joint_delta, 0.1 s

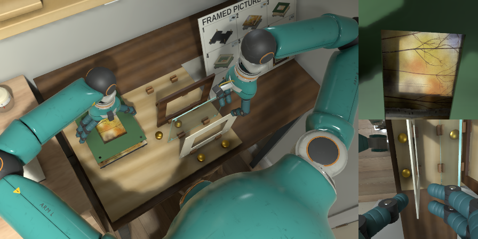R joints 112 86 -55 138 120 -96 84, 318 -201 1015, -1 2 -100, 100 -3 -1, 22, tips 0 -20 146, 12 19 147, -12 19 147. L joints 110 51 -81 99 -88 84 -19, 508 89 864, 3 3 -100, -1 -100 -3, 126, tips 0 90 136, 12 -88 139, -12 -87 139. Torso joints 406. Base. Camera 63 218 1728, 36 -34 -87, -54 -83 10

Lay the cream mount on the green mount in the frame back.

R486508499522482507486501t500500500i500500500m500500500 L499501500500500499499500t500495503i500503501m500505503 B500500500
